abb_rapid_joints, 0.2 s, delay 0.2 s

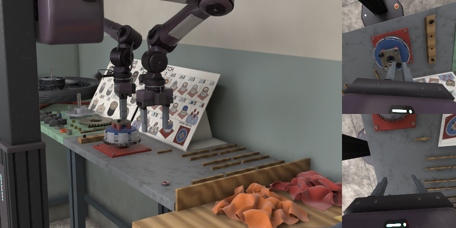R joints 82 36 -121 123 -62 -24 83, 288 -126 130, 0 0 -100, 100 0 0, 66. L joints 64 41 -100 118 -74 -30 146, 306 125 122, 0 0 -100, 32 95 0, 17. Torso joints 880. Base. Camera -521 -1466 508, 53 82 -21, 84 -54 0
T_ROB_R: MoveAbsJ [82.3,35.7,-120.8,123.5,-62.4,-24.4,83.2], vmax, fine, tool0;
T_ROB_R: g_MoveTo 65.8;
T_ROB_L: MoveAbsJ [64.0,40.7,-99.9,117.9,-74.5,-30.1,146.3], vmax, fine, tool0;
T_ROB_L: g_MoveTo 16.6;
Set_torso [879.8];
Set_base [0.0,0.0,0.0];

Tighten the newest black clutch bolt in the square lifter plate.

T_ROB_L: MoveAbsJ [63.9,40.9,-99.5,117.8,-74.6,-29.9,148.4], vmax, fine, tool0;
T_ROB_L: g_MoveTo 0.0;
Set_base [0.1,0.0,0.0];
